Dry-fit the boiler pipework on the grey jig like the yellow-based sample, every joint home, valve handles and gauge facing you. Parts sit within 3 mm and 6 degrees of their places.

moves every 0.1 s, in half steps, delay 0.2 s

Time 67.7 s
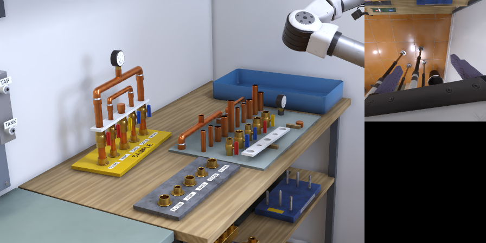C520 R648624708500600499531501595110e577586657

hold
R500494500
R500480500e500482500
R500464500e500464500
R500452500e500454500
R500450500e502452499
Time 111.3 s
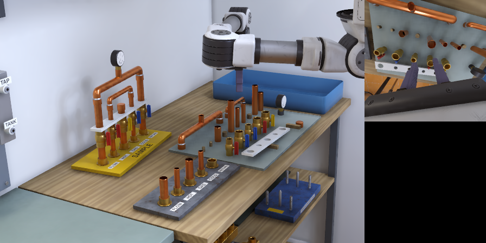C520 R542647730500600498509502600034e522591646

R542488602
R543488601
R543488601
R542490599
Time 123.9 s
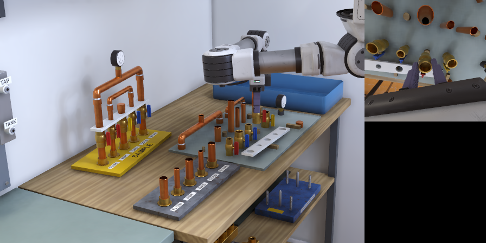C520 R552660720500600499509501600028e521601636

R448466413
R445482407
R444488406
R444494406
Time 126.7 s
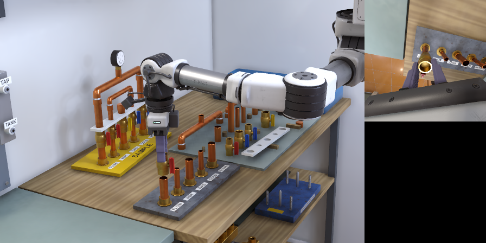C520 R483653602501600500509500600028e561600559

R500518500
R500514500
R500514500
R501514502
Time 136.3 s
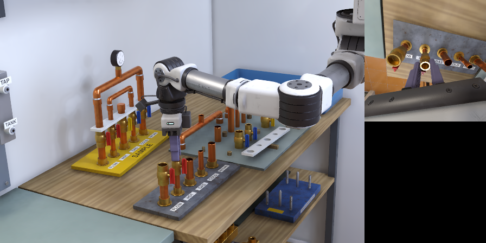C520 R491659616504600500509500600021e559605560

hold
R500504500500500500514
hold
hold
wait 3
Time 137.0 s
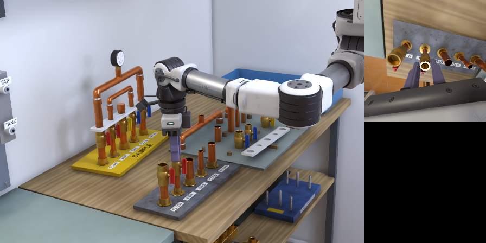C520 R491660616504600499509500600035e559605560

R503490503
R504472507
R514462525
R533468553
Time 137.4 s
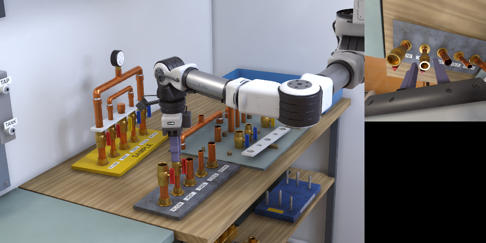C520 R492656617504600500509500600035e559604560

R547482578500500500508
R556494592
R558504596e472512522
R558510596
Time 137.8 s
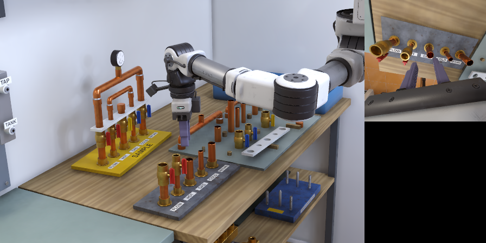C520 R500652631504600499509501600042e556601563

R558512596
R558514596503500500500
R558514596
R559514595500500500500
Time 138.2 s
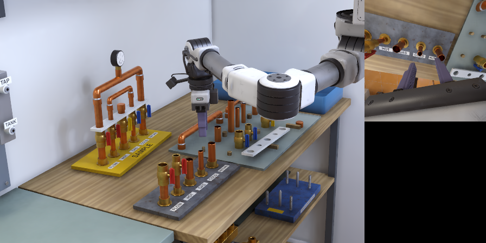C520 R512655652503600499509500600043e547603571

R559514595e449514566
R558514596
R556514594501502502500
R559514595
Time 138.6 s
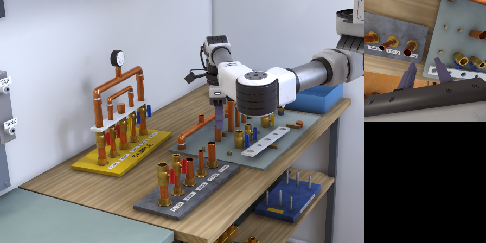C520 R525658673503600499509501600043e536605585

R559512595
R556512594
R555512596e468514606
R558514596e474516610
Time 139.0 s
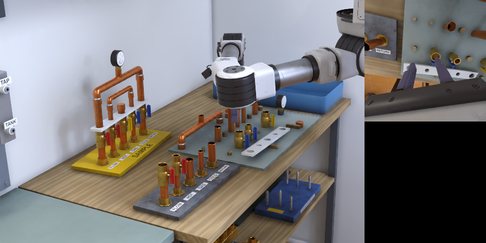C520 R537661694501600499510501600043e526606605

R558514596501500502500e481510612
R556512594e490508613
R556514594e497506612
R558516593500500500500e504506611
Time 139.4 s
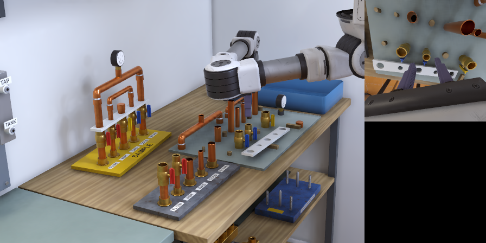C520 R550664717501600499510501600043e522609629

R555518590e513512609
R551518586501500502500
R540520566
R523522538
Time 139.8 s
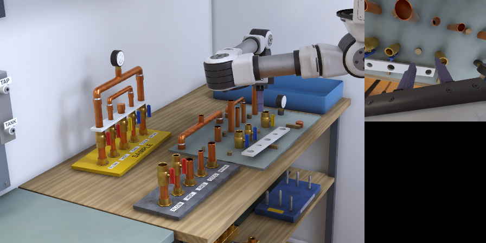C520 R560667734500600498509502600043e524611653

R509518516
R501510504
hold
hold
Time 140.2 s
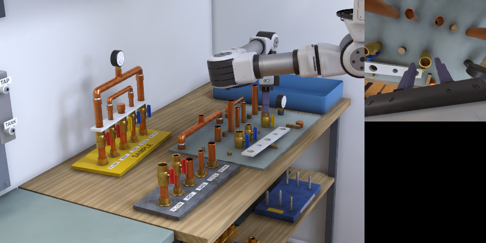C520 R563671739500600499509501600043e526612658

hold
R500520500
R500536500500500500460
R500528500500500500460
R500508500500500500460
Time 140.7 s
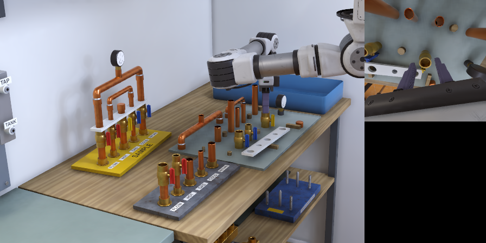C520 R563674739500600499509501600043e526614658

R500500500
R500500500500500500472
hold
R500496500
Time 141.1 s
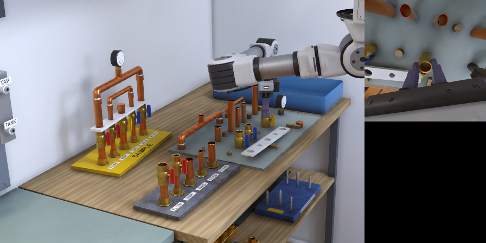C520 R563676739500600499509501600028e526614658

R500480500
R499462498
R490450485
R481446469e487480464
R467454444e484484439
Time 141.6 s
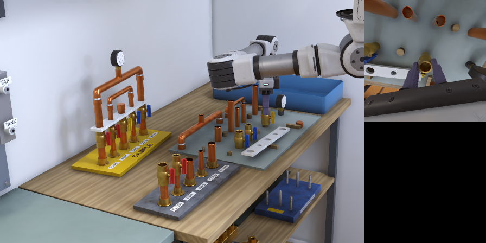C520 R563671739500600499510501600028e525611657

R455462425e482486412
R449470414
R448476410
R446482411
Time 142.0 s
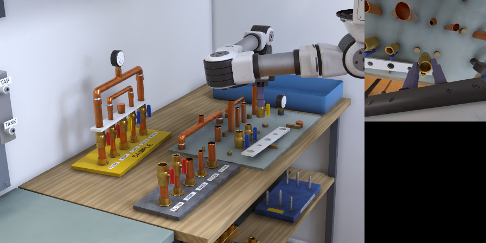C520 R555662726500600500509500600028e522608640

R446484411
R446484411e514500397
R446484411e520498395
R446486411e526494402
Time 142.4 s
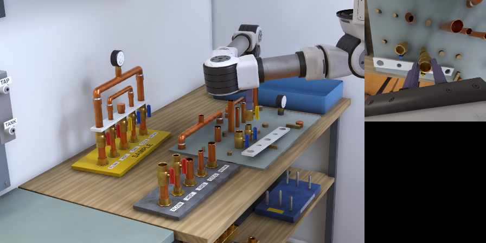C520 R543657704500600499510501600028e523606617

R445484410e532492403
R446484411
R446486411
R446484411
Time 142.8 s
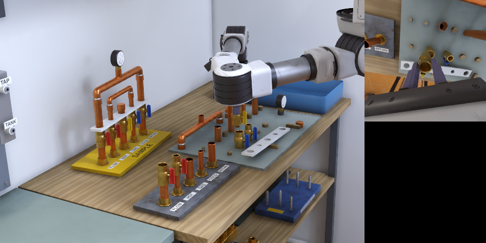C520 R531654685500600499510500600028e530605595

R446484411
R446484411e547498432
R445484410500498500500
R445486410
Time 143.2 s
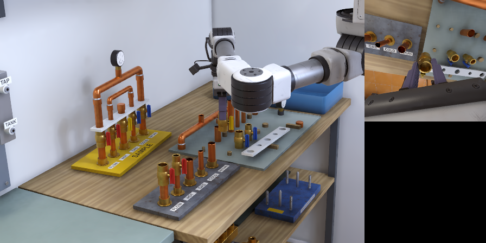C520 R521651668500600500510500600028e540603579

R443486411
R446488411498500501500
R446492411
R449500417
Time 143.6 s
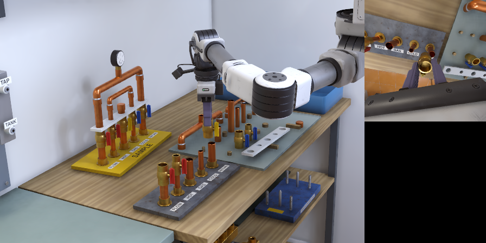C520 R510649648501600500509500600028e550602567

R455510428e525512480
R471520451e518516487
R486526478
R496518493
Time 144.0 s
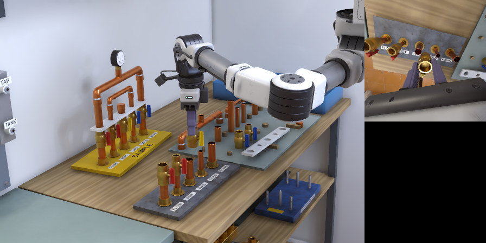C520 R500651630501600500509500600028e557604562

hold
hold
hold
R498508501
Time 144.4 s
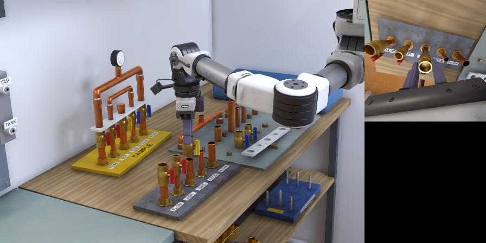C520 R499653629501600500509500600028e557605562

R498516501
R501518502
R500514500
R500514500
R500514500
